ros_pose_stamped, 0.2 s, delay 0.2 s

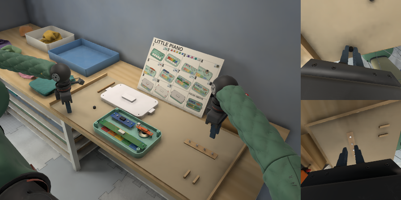R 726 -313 131, 0 0 -100, -100 -6 0, 22. L 488 351 25, 0 0 -100, -45 -89 0, 14. Camera 33 -596 802, 60 54 -59, 67 -74 1
right_pose: {position: {x: 0.7255, y: -0.3130, z: 0.1305}, orientation: {x: -0.729, y: 0.685, z: 0.000, w: 0.001}}
right_gripper: {position: 0.0217}
left_pose: {position: {x: 0.4881, y: 0.3506, z: 0.0255}, orientation: {x: 0.973, y: -0.231, z: 0.000, w: 0.000}}
left_gripper: {position: 0.0138}

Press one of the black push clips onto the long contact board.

left_pose: {position: {x: 0.4894, y: 0.3440, z: 0.0727}, orientation: {x: 0.973, y: -0.231, z: 0.001, w: 0.000}}
left_gripper: {position: 0.0000}
